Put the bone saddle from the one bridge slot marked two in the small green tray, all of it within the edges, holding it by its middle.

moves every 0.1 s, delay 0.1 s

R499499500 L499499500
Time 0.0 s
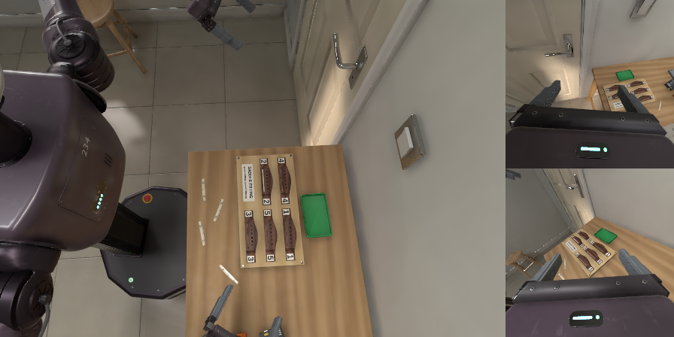C570 R501686241538544581583523449110e400667173 L496654390575562478476495403110e378641424

R499502507500499499500
R500507517500496498488
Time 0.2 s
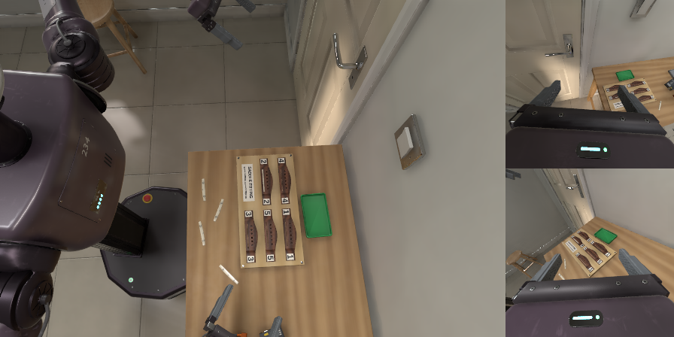C570 R501686241538544581583523449110e400667173 L496654390575562478476495403110e378641424

R502512527501494497500
R503515534501493495476
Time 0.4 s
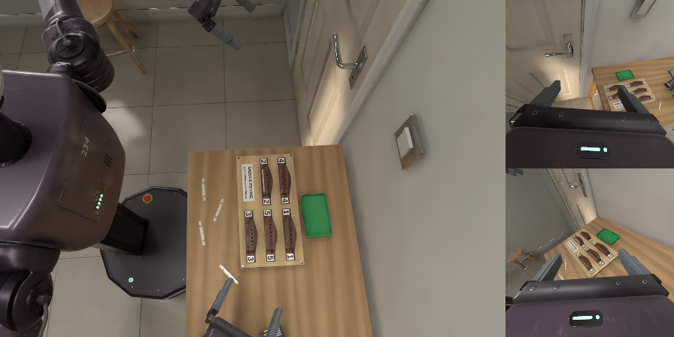C570 R501689246535543583585521453101e402667173 L496654390575562478476495403110e378641424

R503518541500492495500 L499500500
R503519545500491495487
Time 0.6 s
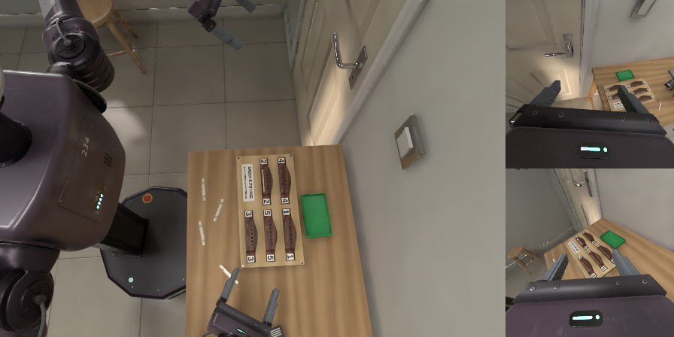C570 R502693254532541585589518458085e406670174 L496654390575562478476495403110e378641424

R504520547499490496500e533530520
R504522547497491497488e535528523
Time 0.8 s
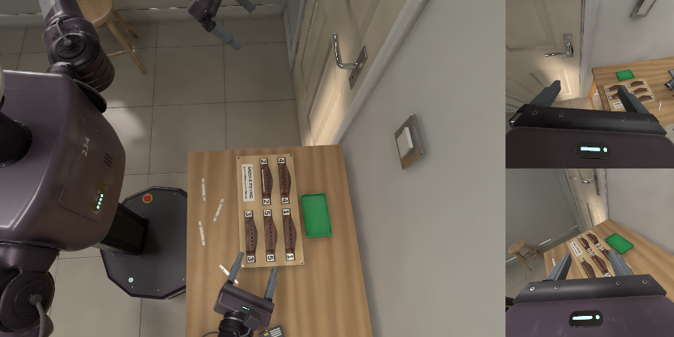C570 R503697265527540587592515464072e412676177 L496654390575562478476495403110e378641424

R503522547495491497500
R503522546494491497487
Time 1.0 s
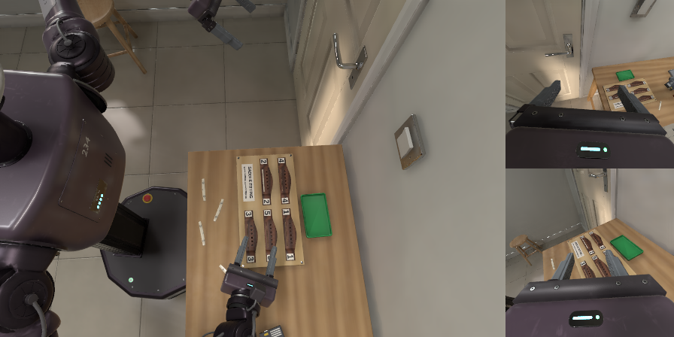C570 R504702275522542588595512471060e420682182 L496654390575562478476495403110e378641424

R503522545492491497500
R503523545490491498488
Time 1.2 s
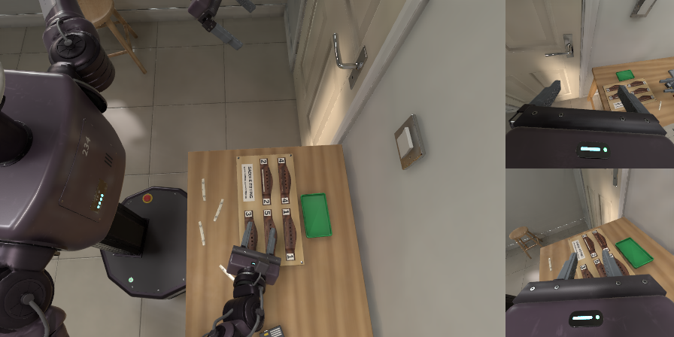C570 R505708286516546587597509477047e428686187 L496654390575562478476494403110e378641424

R503523544488491498500
R503524544487490498487
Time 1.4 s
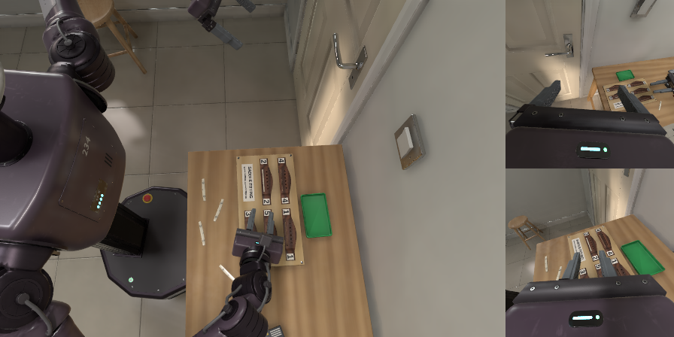C570 R506713296511553584599506484035e437688194 L496654390575562478476494403110e378641424

R502525542485491499500
R502526540484491499500
